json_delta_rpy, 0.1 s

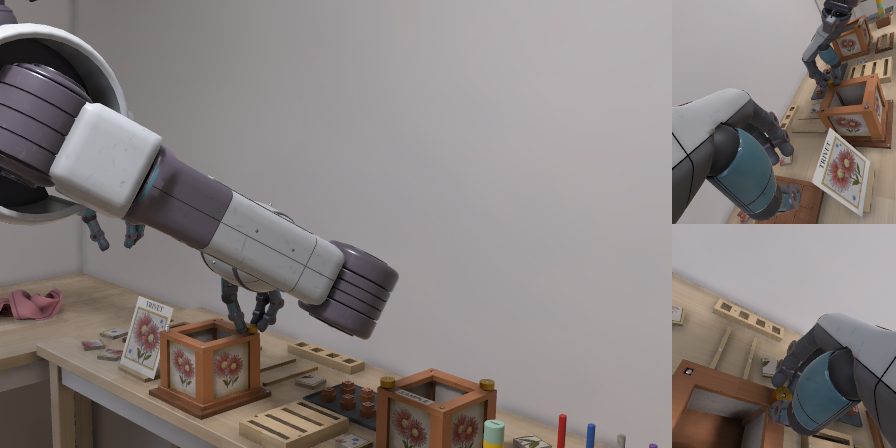R 548 134 153, 3 0 -100, 99 -11 3, 17, tips 21 39 153, 34 75 155, 8 77 154. L 434 474 271, 13 -12 -98, -71 68 -17, 36, tips 22 -30 153, 34 -86 155, 9 -86 154. Base. Camera -369 -1225 652, 63 76 -18, 77 -64 2

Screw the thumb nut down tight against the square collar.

{"right": {"rotation": {"roll": 0.0, "pitch": 0.0, "yaw": 3.8}, "grip": 0.15, "thumb": {"thumb_x": 0.0, "thumb_y": -1.7, "thumb_z": 0.0}, "index": {"index_x": 0.3, "index_y": 2.5, "index_z": 0.2}, "middle": {"middle_x": 0.0, "middle_y": 2.7, "middle_z": 0.3}}, "left": {"grip": 0.31}}
